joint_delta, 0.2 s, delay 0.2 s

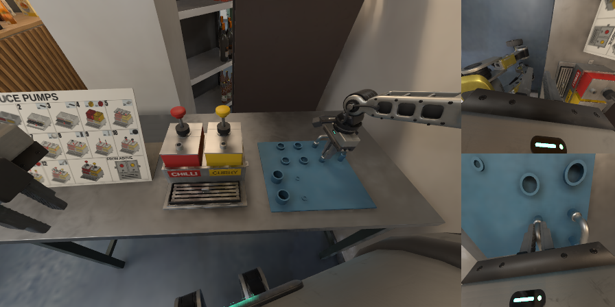R joints 84 77 -109 88 -90 66 -65, 396 -474 807, 0 0 -100, 97 -24 -1, 11. L joints 115 62 -94 138 -69 93 -36, 280 200 1031, 0 0 -100, 92 -38 0, 22. Torso joints 397. Base. Head -17 49. Camera 115 -23 1267, 63 -19 -75, -29 -96 0

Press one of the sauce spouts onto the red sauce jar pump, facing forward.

R512508509510499522501489 L500500500500500500500500 B500500500
